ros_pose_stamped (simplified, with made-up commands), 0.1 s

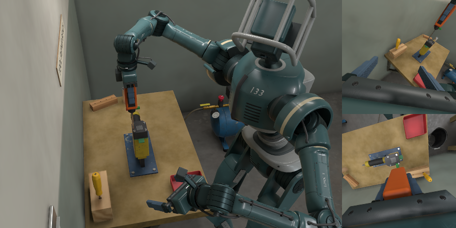R 456 -224 391, 0 0 -100, 26 97 0, 42. L 518 187 336, 34 -80 -50, -92 -40 1, 110. Base. Camera 808 826 1147, -35 -71 -61, -89 45 -1
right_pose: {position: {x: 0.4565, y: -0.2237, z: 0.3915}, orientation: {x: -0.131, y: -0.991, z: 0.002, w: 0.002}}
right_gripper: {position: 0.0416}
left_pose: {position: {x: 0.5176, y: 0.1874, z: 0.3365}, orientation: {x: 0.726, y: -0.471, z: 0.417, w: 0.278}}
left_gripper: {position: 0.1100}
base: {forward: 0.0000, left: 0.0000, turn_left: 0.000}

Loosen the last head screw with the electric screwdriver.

right_pose: {position: {x: 0.4717, y: -0.2193, z: 0.3939}, orientation: {x: -0.130, y: -0.991, z: 0.002, w: 0.000}}
right_gripper: {position: 0.0317}
left_pose: {position: {x: 0.5170, y: 0.1879, z: 0.3365}, orientation: {x: 0.726, y: -0.472, z: 0.417, w: 0.278}}
base: {forward: -0.0001, left: 0.0000, turn_left: 0.000}
